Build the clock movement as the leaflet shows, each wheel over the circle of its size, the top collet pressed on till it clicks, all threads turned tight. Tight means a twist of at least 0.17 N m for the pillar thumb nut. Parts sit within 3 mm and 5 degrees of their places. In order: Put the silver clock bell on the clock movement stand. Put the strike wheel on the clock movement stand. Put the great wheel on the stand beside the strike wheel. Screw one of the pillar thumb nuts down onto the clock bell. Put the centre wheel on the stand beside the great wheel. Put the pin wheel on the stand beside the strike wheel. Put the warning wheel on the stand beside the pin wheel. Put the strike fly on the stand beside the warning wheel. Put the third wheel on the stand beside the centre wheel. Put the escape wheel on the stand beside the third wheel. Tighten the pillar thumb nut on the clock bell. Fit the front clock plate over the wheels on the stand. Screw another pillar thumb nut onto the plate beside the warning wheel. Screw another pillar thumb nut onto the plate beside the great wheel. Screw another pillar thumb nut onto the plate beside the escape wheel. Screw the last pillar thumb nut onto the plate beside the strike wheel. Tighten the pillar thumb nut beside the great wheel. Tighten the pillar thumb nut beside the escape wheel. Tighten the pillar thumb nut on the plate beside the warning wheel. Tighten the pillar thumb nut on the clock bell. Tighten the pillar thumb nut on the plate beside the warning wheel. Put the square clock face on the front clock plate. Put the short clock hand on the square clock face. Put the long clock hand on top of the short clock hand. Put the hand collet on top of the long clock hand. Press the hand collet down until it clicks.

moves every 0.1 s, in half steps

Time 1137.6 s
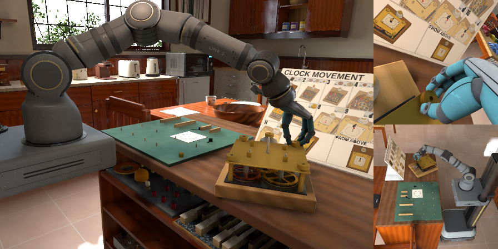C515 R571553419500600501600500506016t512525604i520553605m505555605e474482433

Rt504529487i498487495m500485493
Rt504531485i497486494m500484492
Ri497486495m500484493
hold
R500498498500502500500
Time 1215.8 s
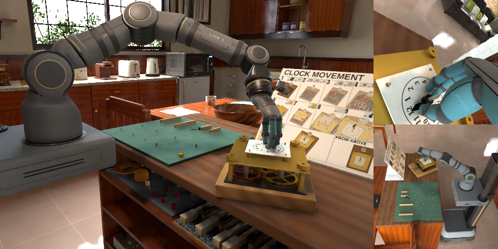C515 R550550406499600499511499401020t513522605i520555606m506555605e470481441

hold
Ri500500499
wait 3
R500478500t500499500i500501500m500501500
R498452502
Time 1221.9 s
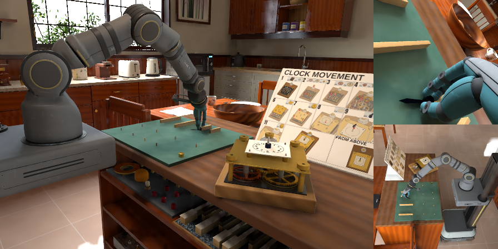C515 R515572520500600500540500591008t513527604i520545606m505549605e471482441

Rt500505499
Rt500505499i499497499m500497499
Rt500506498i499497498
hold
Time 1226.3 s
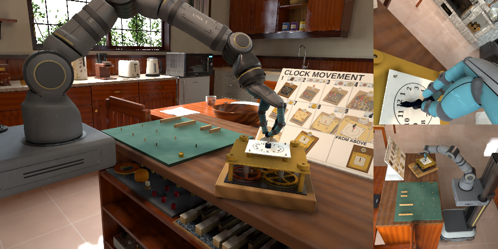C515 R551543407500600500563500422005t512528604i520543606m506548605e460465435

R502516500
R500500500t501509497i500499499m499493497
Rt501511497
Rt501510497
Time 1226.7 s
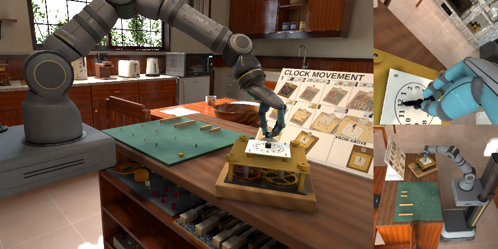C515 R551544406500600500563500422005t513529604i520543605m505548605e461466435

hold
Ri500498499
hold
Rt499508498
R502494500t499507498i499500500
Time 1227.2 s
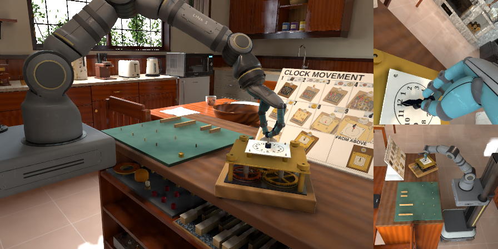C515 R550544406500600500563500422004t513529604i520543605m505548605e460466435

R502486500
R502482500
R500486500i500499500
hold
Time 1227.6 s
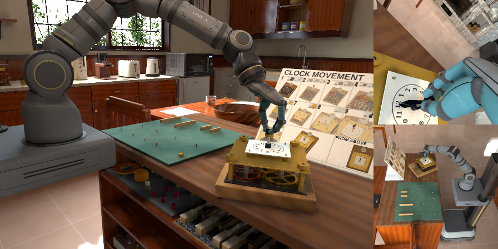C515 R551542407500600500563500422005t513529604i519544605m505548605e460465434

hold
hold
R500500502500502500500
R502500502500514500500
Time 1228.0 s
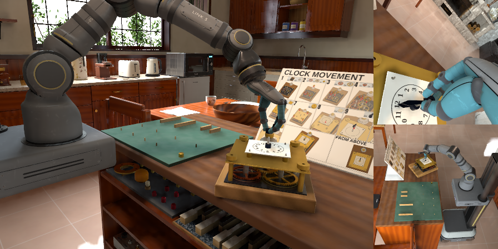C515 R551541407500600500562500422005t513529604i520543605m505548605e460465434

R501502504500524500500
R501508504500532500500
R501512504500530500500
R500514502500522500500
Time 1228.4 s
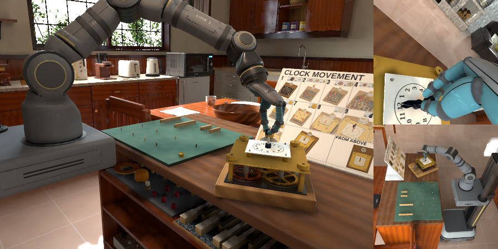C515 R551543407500600500549500413005t513529604i520543605m505548605e462468437

R500514500
R500516500
R500516500
R500518500t498509497
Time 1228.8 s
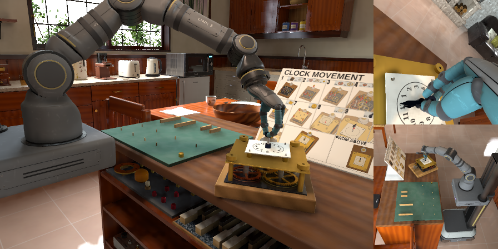C515 R551544407500600500546500411005t513528604i520543605m505548605e463470437

R500498500t499511496i500498499
hold
Ri500499499
Rm500492497
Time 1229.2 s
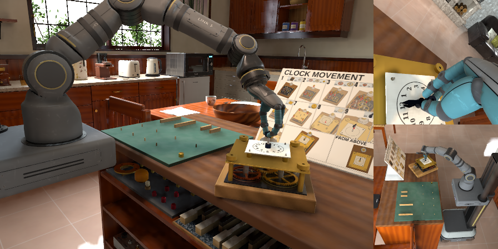C515 R551544407500600500546500411004t513529604i520543605m505548605e463469437

hold
hold
R502500500t498507498i499500500m499492496
R502506500
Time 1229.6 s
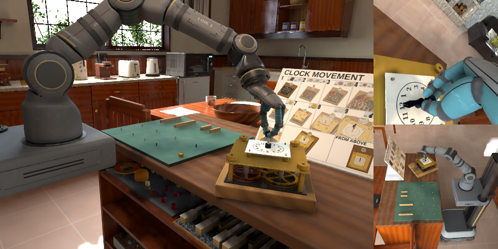C515 R551544407500600500546500411005t512529604i520543605m506549606e463469437

R500510500
R500514500i500499500
R500518500
R500498500t500511497
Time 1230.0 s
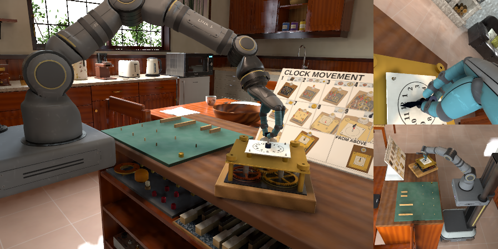C515 R551545407500600500546500411005t512528604i520543605m505548604e463470438

Rt500512496
hold
hold
hold
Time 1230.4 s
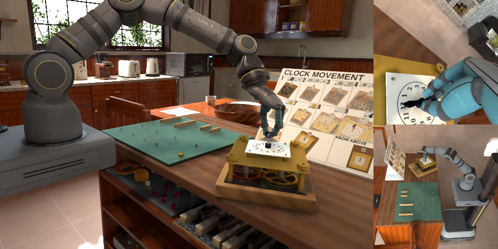C515 R551544407500600500546500411005t512529604i520543605m505549605e463470438

hold
R500502500t499507498
R500506500
R500512500
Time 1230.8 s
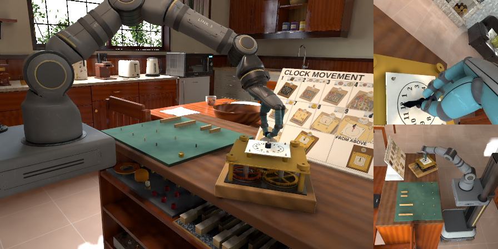C515 R551545407500600500546500411005t512529604i520543605m505548605e463470438

R500516500
R500500500t499510497
Rt500511497
Rt500512496
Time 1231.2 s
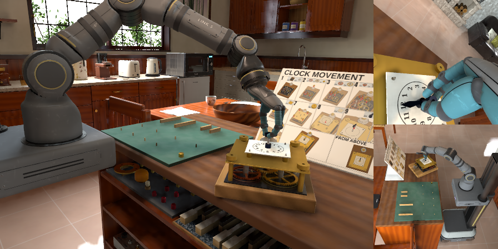C515 R551545407500600500546500411005t512528604i520543605m505548605e463470438

hold
hold
hold
Rt499509497
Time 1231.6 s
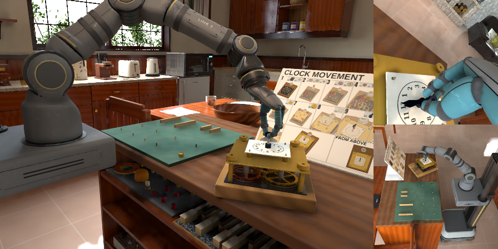C515 R551545407500600500546500411005t513529604i520543605m505549605e463470438

R500494498t499508498
R500488498
R500482500
R502480500m500493497
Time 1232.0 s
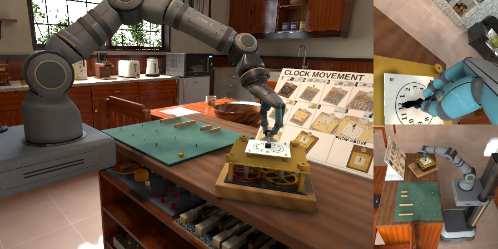C515 R551543407500600500546500411005t512528604i520543605m505548605e463469437

R502484500
hold
R500496500
hold
hold
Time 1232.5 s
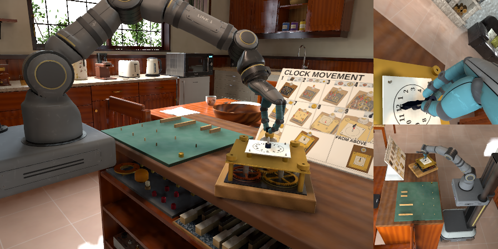C515 R551541407500600500546500411005t512528605i520543605m506549605e462469437

R500502500502500502500
R502506498507500507500
R505510497513500510500
R507514495514500512500
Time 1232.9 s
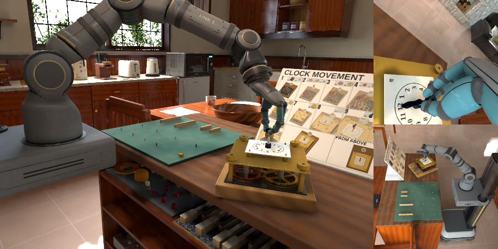C515 R551542407497600504546505411005t512528605i520543605m506549605e464469436

R505514497
R504516499
R502516500
R500516500502502500500
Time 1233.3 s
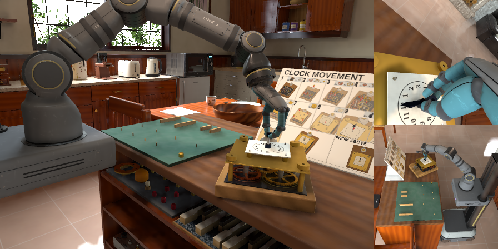C515 R552545407494600507546509412005t512528605i520543605m506548605e466471434

R500516500
R500498500500500500500t500511496m499492496
hold
Rt501510497i499496499m499495499
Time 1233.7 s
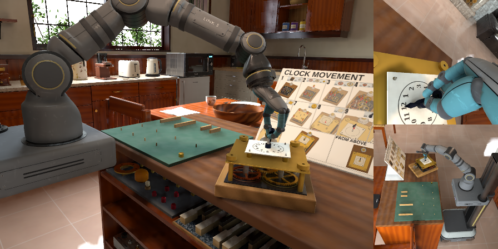C515 R552545407494600507546509412000t512535602i520543605m505545604e466471434

Rt501504499i499495498m500496499
hold
Rt501504499
R500494502t501502500i499498500
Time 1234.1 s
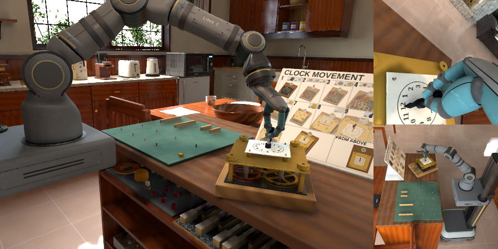C515 R552545407494600507546509412000t512536602i520541604m506545604e466471434

R500476502t501499500i499500500m500498499
R498460512502498500500i499499500
R496458544506490499500t501502499
R490472585512482498500t501504499i500498499m499497499
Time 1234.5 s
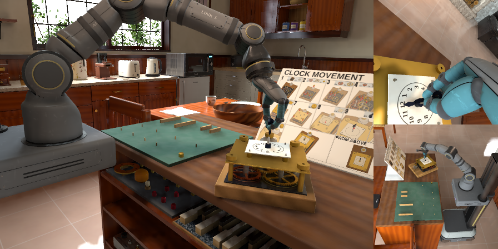C515 R551539410494599509548510413000t513534603i519542605m506544604e464469433

R485500625517472494500i500497499
R478524648521466495500
R470542657523462495500i499497499m500498499
R462550658523462495500t501504499
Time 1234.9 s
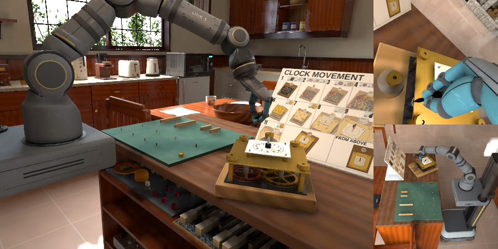C515 R548543433494598518563518425000t513535603i520541605m505543604e459465437

R452552657523462495500t501501500i499499500m501500500
R442552656525462495500t501502500i499498500m500499500
R431552650525462497500t501503499i499497499
R420550642524462499500t501504499m500498499
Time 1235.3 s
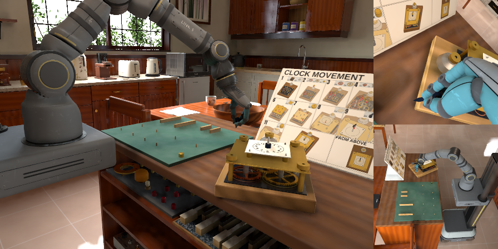C515 R539551458492595529578524442000t513534603i520541605m505544605e454463440

R407550637522462501500
R398548629522464501500t501505498m500498498
R395548621522466501500m500498499
R402548608520470501500
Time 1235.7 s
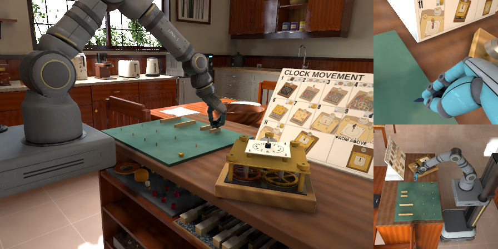C515 R523559479485591538587530462000t513535603i520541605m505544604e450461442

R427552579516478502500t501504499
R455552546510486501500
R479540521
Ri499497499m499497499
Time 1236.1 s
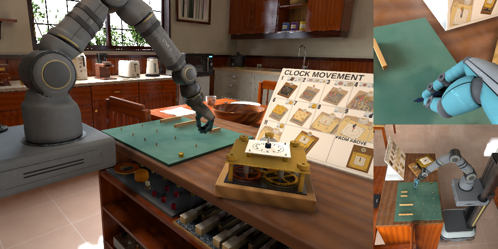C515 R515566487481589541590533471000t513535603i520541605m506544604e450462445

hold
hold
Rt501505499i499496499
hold
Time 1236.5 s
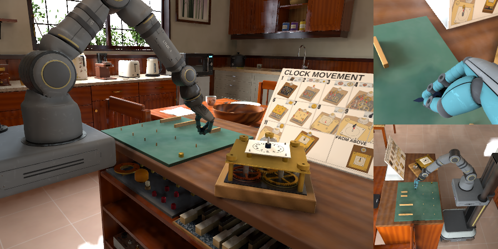C515 R515567487481589542590533471000t513535604i520541605m505543604e450463445

R502502500t501505498
R502506498t501506498i499496498m500497499
R502510498i499496498
R502514498
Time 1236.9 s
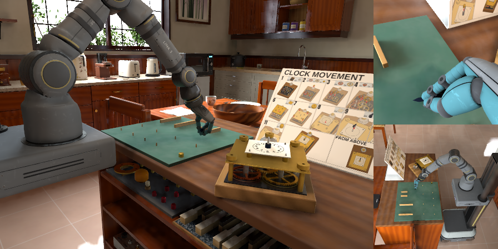C515 R515568487481589542590533471000t512534604i519539605m505543604e450463445

R502516500
R500516500
hold
hold
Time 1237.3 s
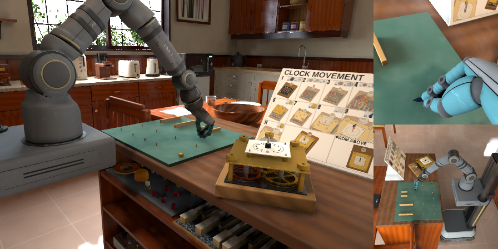C515 R515570487481589542590533471000t512534604i519538604m505542605e451464446

hold
hold
Rt501505499
Rt500502500i500499500m500499500
Rt500499500i500501500m500501500
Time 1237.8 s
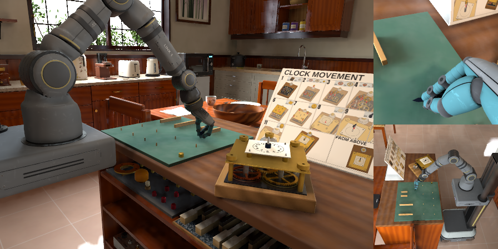C515 R515570487481589542590533471000t511533604i519538604m505543605e451464446

Ri500502501m500502500
Rt501498500i500503501m500502500
Rt501498500i500504501m500503500
Rt501494500i500508501m500506500
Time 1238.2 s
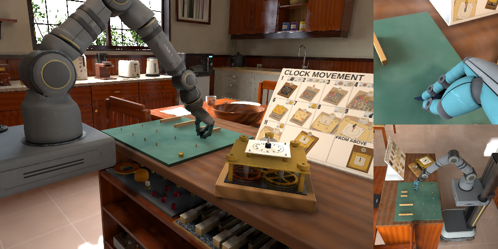C515 R515570487481589542590533471000t511531604i519540605m505545605e451464446

Rt501489500i502517501m500513500
Rt501488500i501516500m500513500
Rt501492500i501516499m500510500
hold
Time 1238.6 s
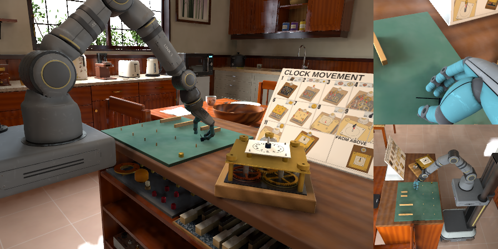C515 R515570487481589542590533471026t513520604i520557605m505559605e451464446

Rt500499500i500505500
hold
Rm501500500
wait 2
Rt500499500i500501500m500499500
Rt500493502i499509502m499493497
Rt500483501i496519501m498482483
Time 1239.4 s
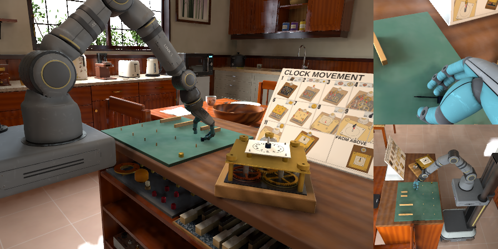C515 R515570487481589542590533471030t513518605i520562606m505558605e451464446

Rt500475500i496525499m499478467
Rt500477498i495521497m501484466
Ri495514497
Rt500493498i496509497m501499487
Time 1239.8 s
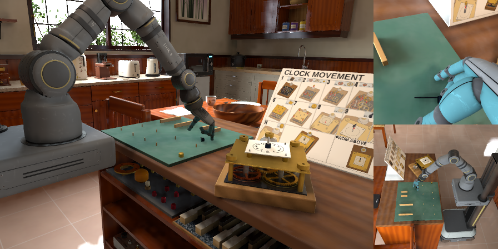C515 R515570487481589542590532471056t512493604i515585605m505537569e451464446

R502504498i497506497
Ri497506497m500500496
hold
R500500498t500507501i498498500
R500484498t500513501i499492500
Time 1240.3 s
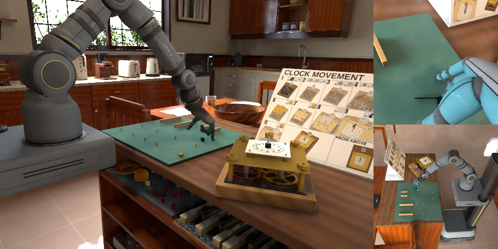C515 R515570487482589542590532471058t512491604i513587605m505537563e451464446

R502468498500504500500t500515501i499488501
R509458505501518492500t500512500i500489500
R519462511500536482500t500512500i500490500
R522474513502554472500t500513500i500490500
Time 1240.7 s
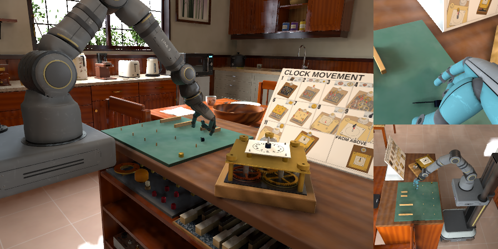C515 R516565487487589543589530464036t513507604i512573606m505537563e447463448

R522486515503564464500t500513500i500489500
R515492508504570458500t500510500i500489500
R502494500504572456500t501503499i501495499
R482494487504574454500t502518495i503480495m500500498
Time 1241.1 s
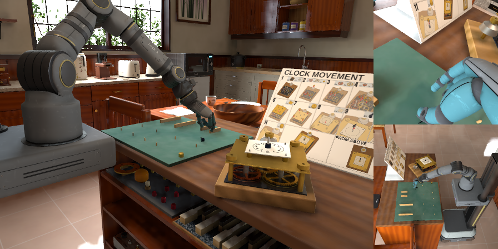C515 R520564489520588543574515435017t513519604i513561606m505536562e430471465

R461496474504574456500t500502500i500496500m500501500
R445496462504570458500t501511497i501488497m500500499e362610552
R441502456503564462500t502521492i503479491m500500498e381600530
R453514463504548470500t499495501i499505501m500500501
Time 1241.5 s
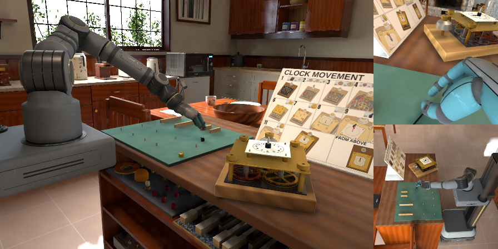C515 R513563484553579530546503411000t514532601i514546602m505537561e409488476

R469526474503532480500
R486524486
R495516493
Rt500497501
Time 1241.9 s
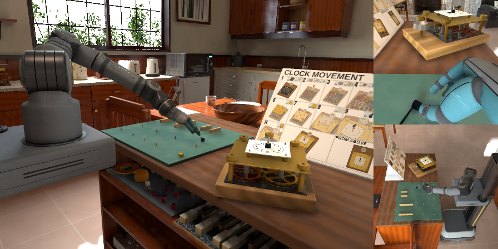C515 R510567480563574523534501406012t513522604i513557605m505537563e402496477

hold
hold
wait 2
R510510501
R517522506
